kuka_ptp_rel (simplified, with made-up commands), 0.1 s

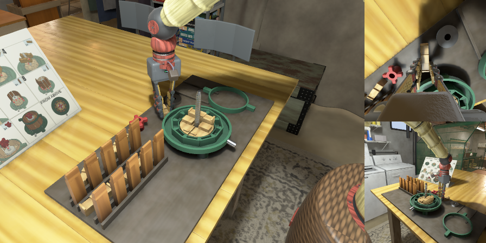R joints -4 26 23 79 0 51 29, 681 44 48, 0 0 -100, -43 -90 0, 21. Torso joints 272. Camera 196 548 558, 49 -60 -63, -76 -64 2

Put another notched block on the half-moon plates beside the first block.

PTP_REL {A1 -0.04, A2 -1.06, A3 -0.61, A4 0.17, A5 -0.01, A6 1.48, A7 0.05}
GRIP(11.4)
